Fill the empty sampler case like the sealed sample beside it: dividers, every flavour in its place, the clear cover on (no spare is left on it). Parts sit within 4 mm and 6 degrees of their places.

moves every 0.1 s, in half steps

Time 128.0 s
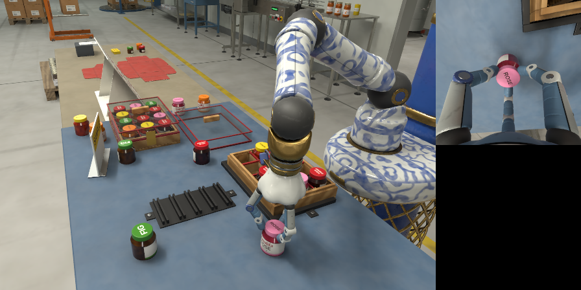C530 R536620373500600500596500473037t500473646i523513646m477514646e557534449

R500494500m518489491
R500470500500502500500
R500440503500506500500i483490492
R501418520500530500500
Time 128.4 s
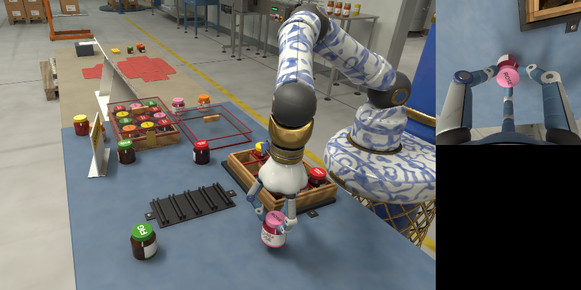C530 R536611374500600500595500469037t500473646i522513646m477513646e558532449

R499410537500554500500
R498426550500572500500e534448539
R500450554500580500500
R498470555500584500500
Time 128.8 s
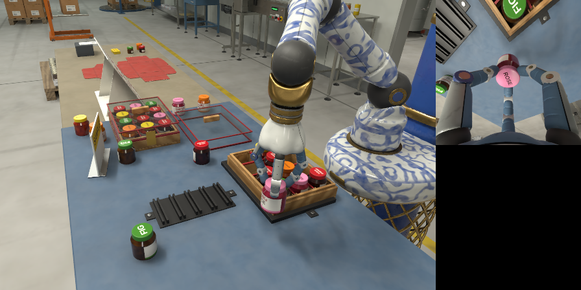C530 R535598384499600500565500424037t500473646i522513646m477513646e566520457

R498478555500584500500
R498484555500584500500
R498488555500584500500
R497492557500584500500e536470522
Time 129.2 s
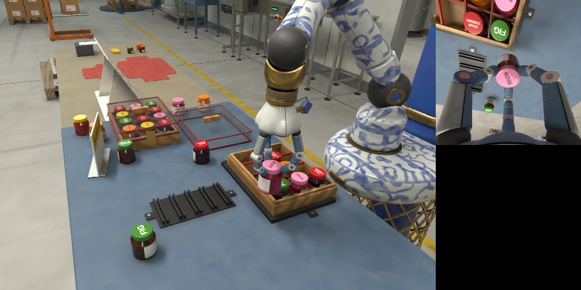C530 R535595396499600500509500400037t500473646i522513646m477513646e575511463

R497494557500584500500
R497496557499584499500
R500496554500582500500
R498498555500582500500
